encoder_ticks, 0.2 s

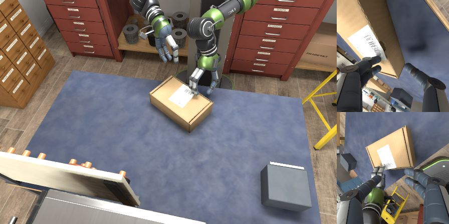R joints -1 -17 114 60 -54 114, 463 -83 179, 33 38 -86, -56 -66 -50, 50, tips 0 -34 145, 12 33 146, -12 34 147. L joints -33 1 87 -26 -96 -9, 504 52 73, 60 -5 -80, -51 75 -43, 50, tips 0 34 145, 12 -33 147, -12 -33 147. Torso joints 782. Base. Camera 1080 101 764, -53 -18 -83, -27 96 -4
2033,1851,3346,2727,1429,3346,50,0,-34,145,12,33,146,-12,34,147,1675,2063,3039,1747,956,1947,50,0,34,145,12,-33,147,-12,-33,147,782,0,0,2048

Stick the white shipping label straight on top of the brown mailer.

2033,1852,3345,2727,1429,3346,50,0,-34,145,12,34,146,-12,33,147,1679,2065,3027,1747,965,1947,50,0,34,145,12,-33,147,-12,-33,147,782,0,0,2048
